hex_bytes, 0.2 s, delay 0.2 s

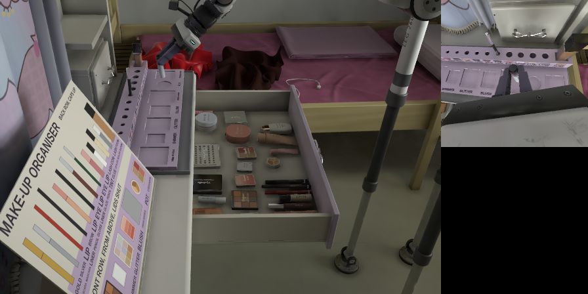R -163 550 1210, -73 67 -16, -28 -8 96, 17. Base. Camera 804, 1 58 81, 100 -2 0

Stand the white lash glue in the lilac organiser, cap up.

88F80C9477B083A880E4A800800800
